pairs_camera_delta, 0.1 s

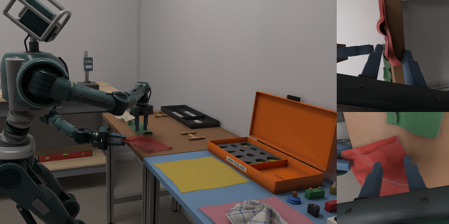R -139 84 1719, -4 97 23, 83 -9 55, 36. L -228 143 1692, 98 11 17, -18 85 49, 33. Base. Camera 526, 3 -97 -23

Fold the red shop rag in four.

R: position x=+0 y=+0 z=+0 | L: position x=+1 y=-1 z=+1 rotation rx=+0.0 ry=-0.1 rz=+0.1 grip=-19 | base forward=+0 left=+0 turn_left=+0.0
